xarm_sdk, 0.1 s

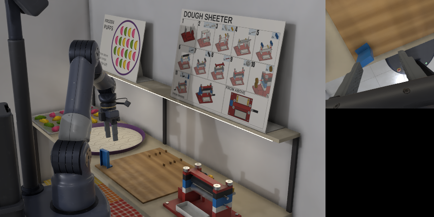R 322 380 963, 3 -13 -99, 10 -99 14, 67. Base. Camera -227 -1352 1669, 40 87 -31, 91 -42 0
arm.set_servo_cartesian([322.1, 379.8, 962.6, 172.2, -0.6, 6.0])
arm.set_gripper_position(518)
base.move(0.0, 0.0, 0.0)

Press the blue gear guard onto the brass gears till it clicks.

arm.set_servo_cartesian([304.0, 408.2, 956.9, 177.9, 0.3, 18.1])
base.move(0.0, 0.1, 0.0)
